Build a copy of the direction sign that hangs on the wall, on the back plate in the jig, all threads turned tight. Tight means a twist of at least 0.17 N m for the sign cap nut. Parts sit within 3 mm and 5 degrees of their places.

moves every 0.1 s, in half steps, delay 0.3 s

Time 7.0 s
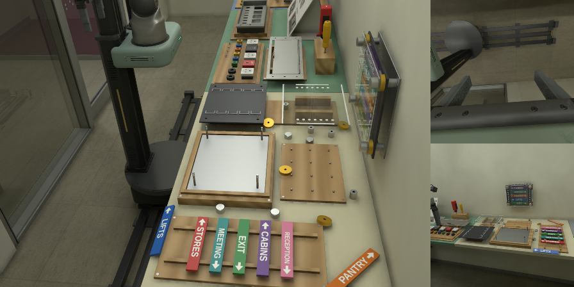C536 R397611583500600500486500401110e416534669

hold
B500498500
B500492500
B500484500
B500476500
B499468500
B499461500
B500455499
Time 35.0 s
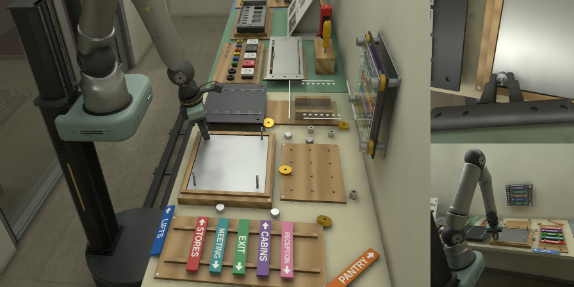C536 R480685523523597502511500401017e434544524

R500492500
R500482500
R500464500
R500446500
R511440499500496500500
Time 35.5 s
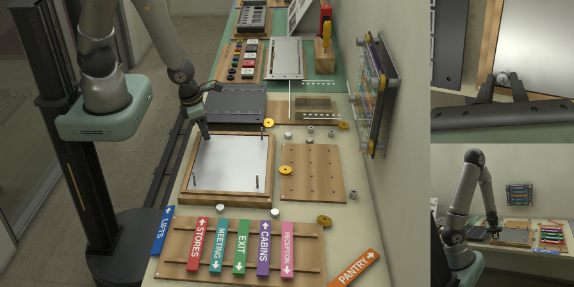C536 R480684523523597502512500401027e433544524

R530448500499488501500
R551470500497478503500
R565494503497470503500
R575508501496466504503
R576512499496464504500
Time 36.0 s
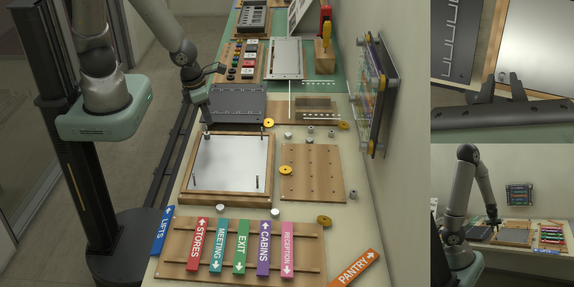C536 R485670523522598503518499402025e420539526

R577510502497464503500
R577510502497466503500
R577512502497466503500
R577512502497466503500
R578510501497466503503e551552465
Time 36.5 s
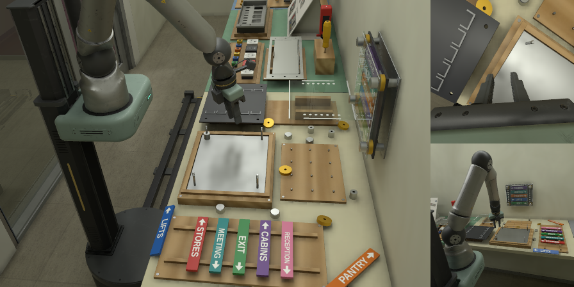C536 R506672523516598506549497413028e433547515

R577510502499464501500
R577510502499464501500
R577510502499466501500
R577512502500466500500
R576512499500464500500
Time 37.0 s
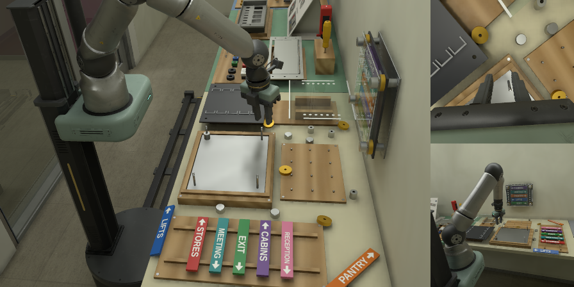C536 R527675524511599509576498435031e448561506

R578510501500464500503
R577510502500466500500
R571510502500468500500
R561508501500472500500
R545506501500480500500
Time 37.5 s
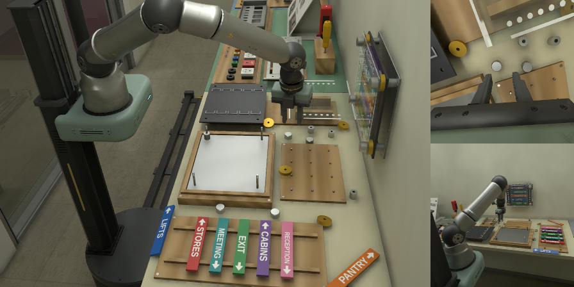C536 R549678524505599512593499464034e463579503

R530506500500488500500
R516504501501494499500
hold
hold
R500500500500500500500
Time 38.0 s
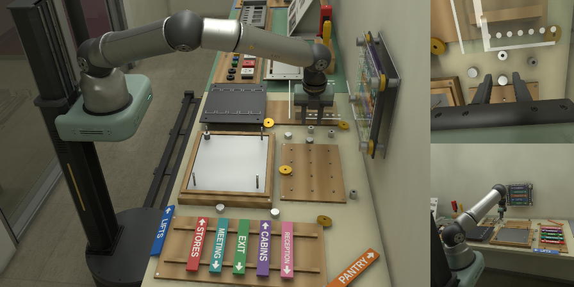C536 R562680524502599514599500484034e475593507

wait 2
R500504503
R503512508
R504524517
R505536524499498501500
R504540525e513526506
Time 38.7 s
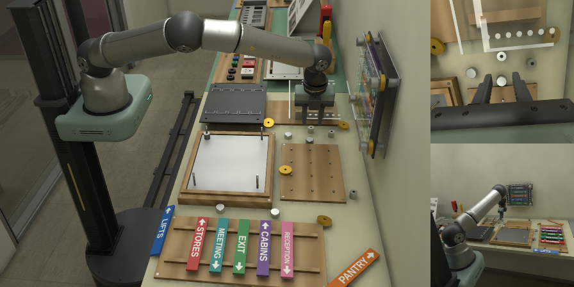C536 R562681525502599514599500485034e475594507

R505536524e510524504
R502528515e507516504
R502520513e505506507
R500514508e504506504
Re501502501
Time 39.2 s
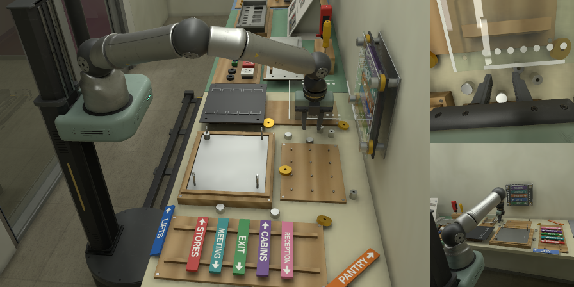C536 R563690530502599514599500485034e479600509

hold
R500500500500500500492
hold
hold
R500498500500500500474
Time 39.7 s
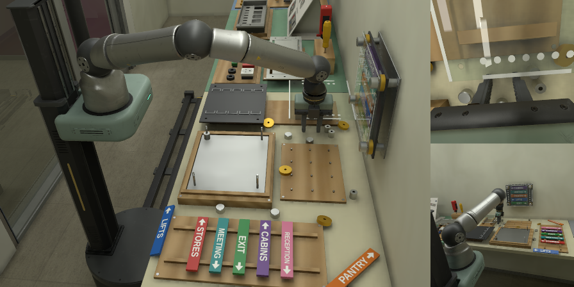C536 R563693532502599514599500485034e480601510

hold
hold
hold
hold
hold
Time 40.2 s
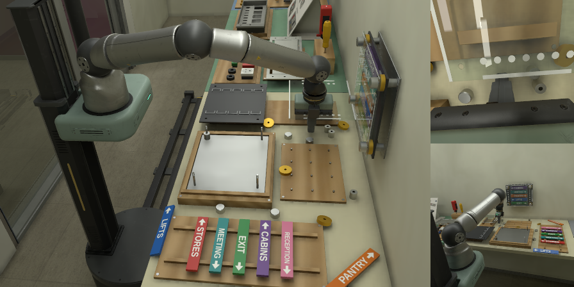C536 R563693532501599514599501485000e480601510

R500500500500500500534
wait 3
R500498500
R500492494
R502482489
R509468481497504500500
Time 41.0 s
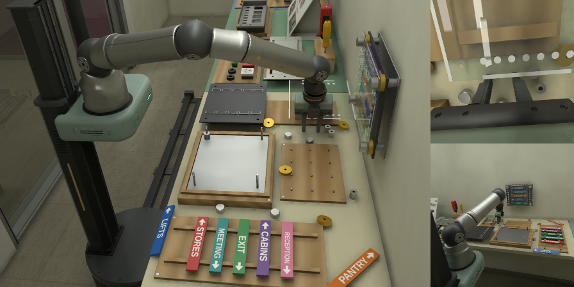C536 R563693532501599514599501485034e480601510

R520460478494510500500
R536462479492518503500
R544466481487526505500
R548472486486526503500
R541476488487522502500
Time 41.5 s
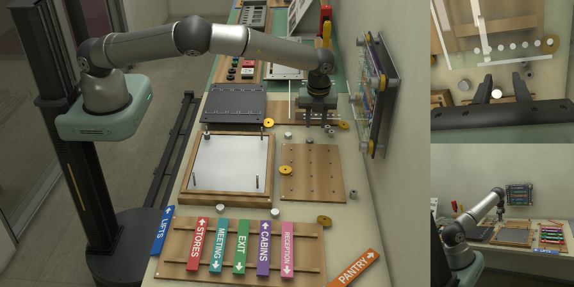C536 R567685528502599511598500480034e480599511

R529484492490514502500
R518490495494508500500
hold
hold
hold
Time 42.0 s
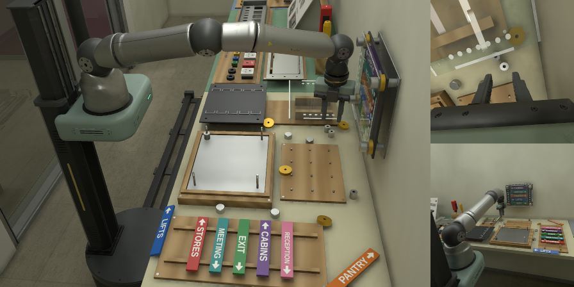C536 R577679525500600501593500462034e487605524

R500502500
R500510500
R500520500
R500536500501502501500
R500548500
R500546500
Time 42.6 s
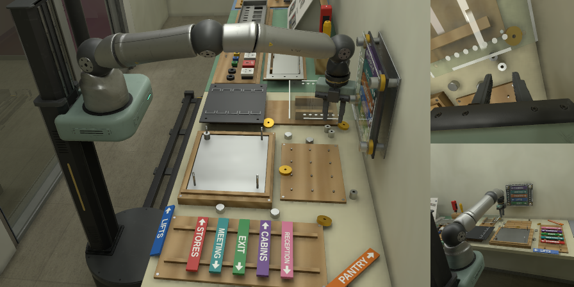C536 R578680524500600500592500461034e488607525

R500538500
R500530500
R500524500
R500512500
hold
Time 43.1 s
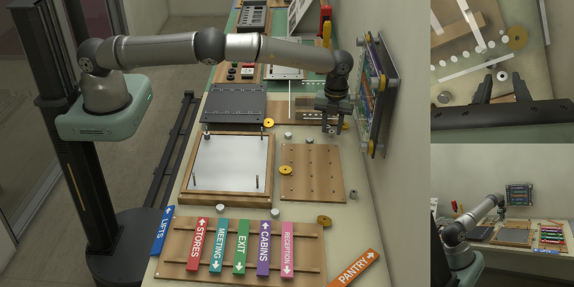C536 R578691524500600500592501460034e489613525

hold
R500500500500500500492
hold
hold
hold
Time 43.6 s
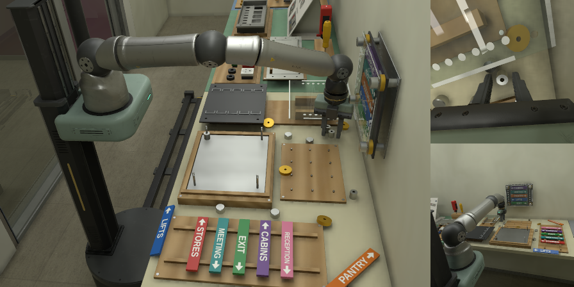C536 R578693524500600500592500460034e490614526

R500500500500500500474
hold
hold
hold
hold
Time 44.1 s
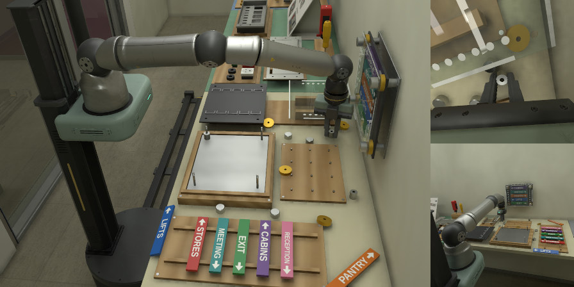C536 R578693524500600500592500460017e490615526

hold
R500488500
R500474500
R499452499
R493438499
R464440495e466426461
R432454492e445404436
R410466489
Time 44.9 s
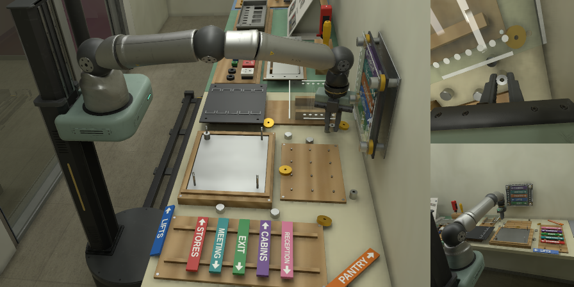C536 R578685524500600500592500460017e489611525

R402480489
R398486488
R396486486
R398486488
R399486489e428438478
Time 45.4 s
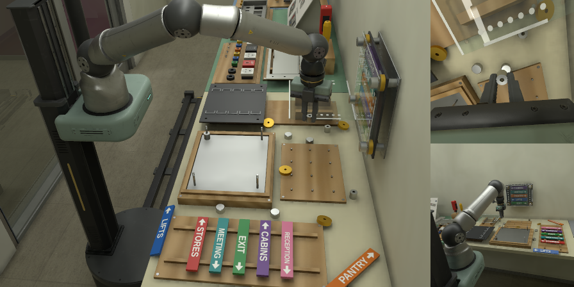C536 R556676522500600500592500460017e475586512

R409488490e435448482
R425490491e444456490
R446494494e460470496
R466496496
R484498499
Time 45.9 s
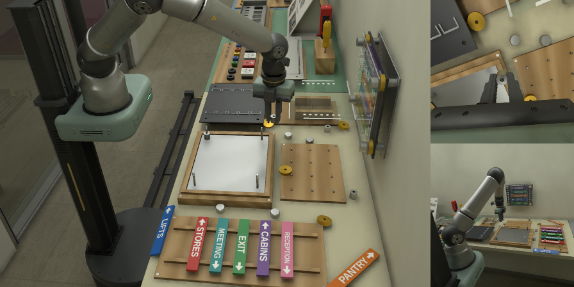C536 R529672518500600500592500460017e455567505

hold
hold
hold
R498502496
R497504492
R497506489
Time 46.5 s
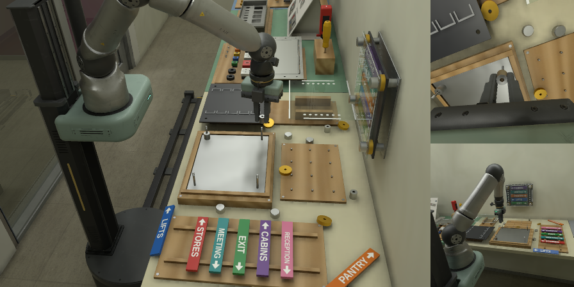C536 R523671518500600500592500460017e449563505

R497506492
R500506494
R500510497
R500512500
R500512500
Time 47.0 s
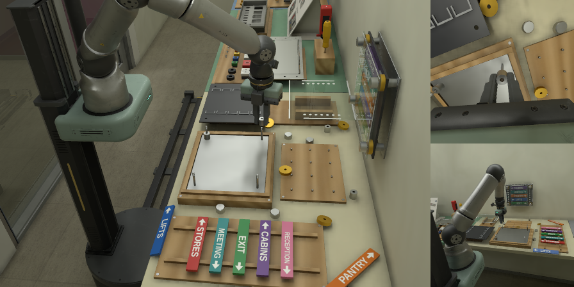C536 R522672516500600500592501460017e448563504

R500510500
R500510500
R500506500
hold
R500500500
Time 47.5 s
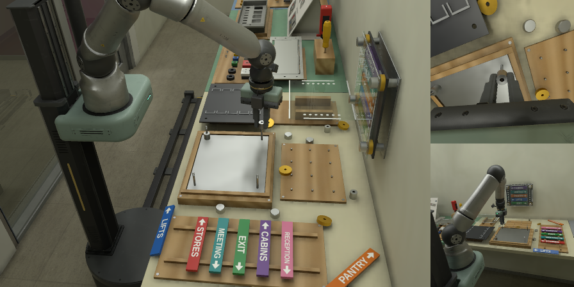C536 R522675516500600500592501460017e449564503

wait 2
R500506500
R500516500
R500528500
R500538500
R500538500
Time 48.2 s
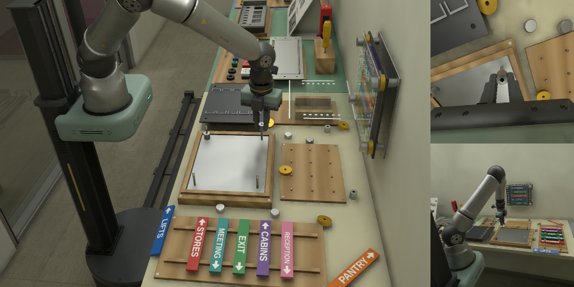C536 R522677516500600500592501460017e450565503

R500528500500500500510
R500514500500500500508
hold
R500494500
R500484500
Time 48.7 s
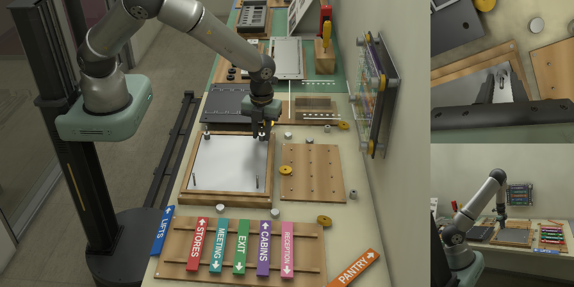C536 R522685516499600500592501460027e454569502

R500464500
R500446500
R513446501504498498500e478486494
R533458503511496497503
R555486502521496495500
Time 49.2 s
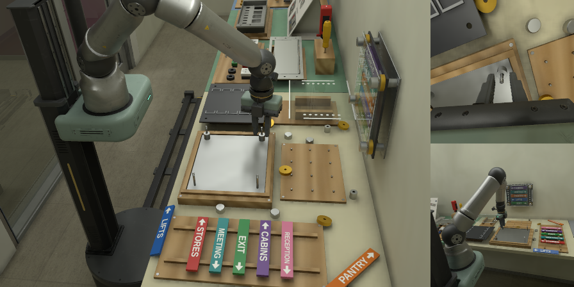C536 R522680516499600500592501460025e452567503

R571514505528494493500
R582530505532492491500
R584534506532492489503
R584534506532492489500
R584532506532492489500
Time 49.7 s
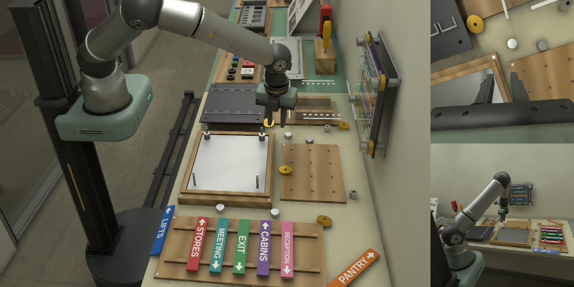C536 R536675516504598518593503464028e453573497

R587532506531492487500
R585530507531492487503
R577528505528494487500
R565526503524496489500
R548518503518498492500
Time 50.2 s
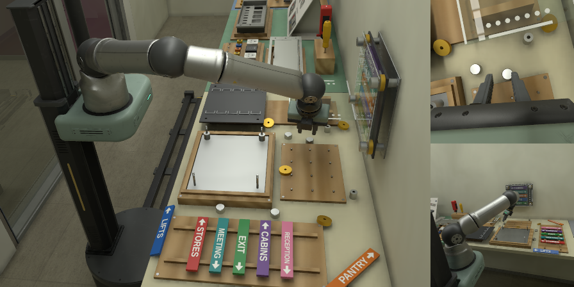C536 R560684518511587547596503473034e465603490

R529512504511498494500
R513504501
R506500500501500499500
hold
R500500500
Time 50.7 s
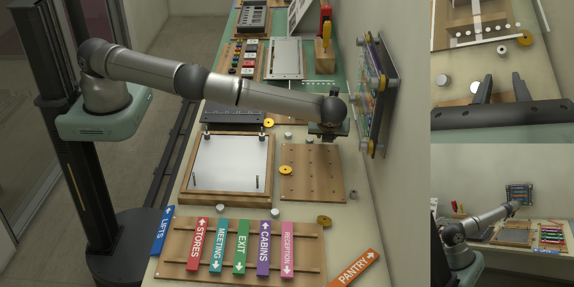C536 R573689519515577562597500477034e477625499

hold
hold
Re506486508
Re506478511
Re509478514
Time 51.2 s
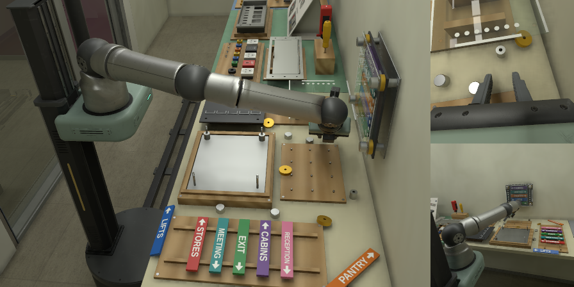C536 R573689519515577563597500477034e478626499

Re509478517
Re511480518
Re508484515
Re509486517
Re511484521
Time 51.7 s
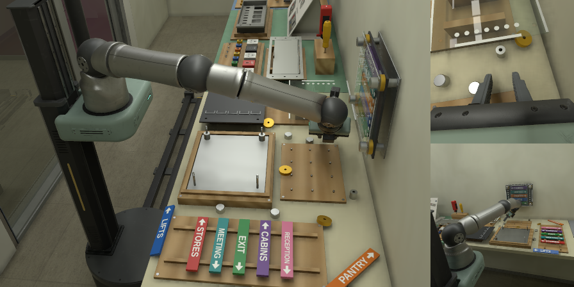C536 R573689519515577563597500477034e479621503

hold
hold
hold
hold
R502502510
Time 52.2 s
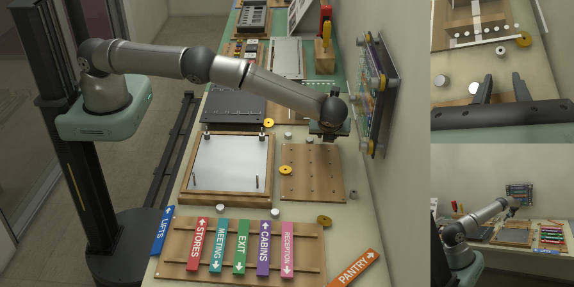C536 R573689519515577563597500477034e482617507

R505504521
R509508535
R511510545
R511508545
R509506538
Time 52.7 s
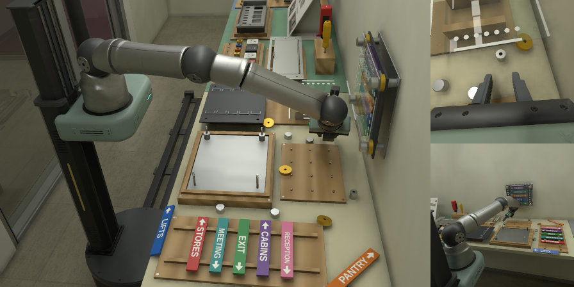C536 R574690522515577562597500477034e482617508

R507506528
R505504524
hold
R500500503
hold
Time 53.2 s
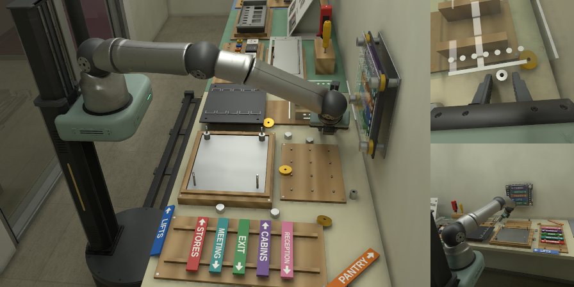C536 R577691531515577562597500477034e484616512

R500500500500500500492
hold
hold
hold
R500500500500500500474
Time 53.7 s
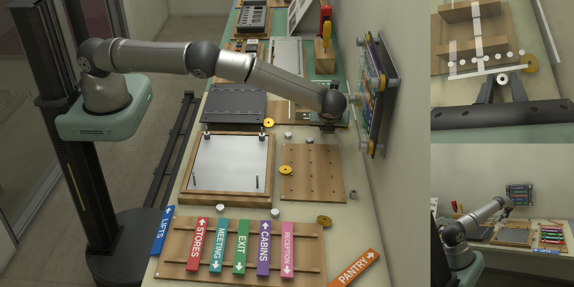C536 R577692533515577563597500477026e484616512

hold
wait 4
R498492493
R496486483
R491484462
R483484444
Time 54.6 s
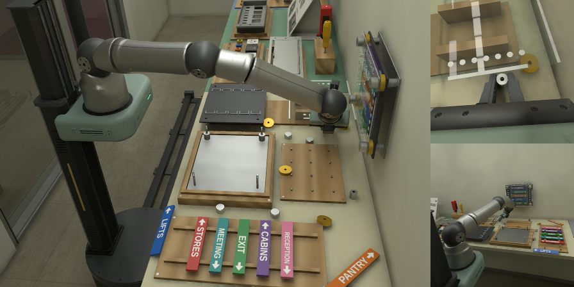C536 R577692533515577563597500477018e484616512

R467480429499504501500
R450480424499508501500
R437480426500510500500
R432480430500510500500
R430478431499510501500
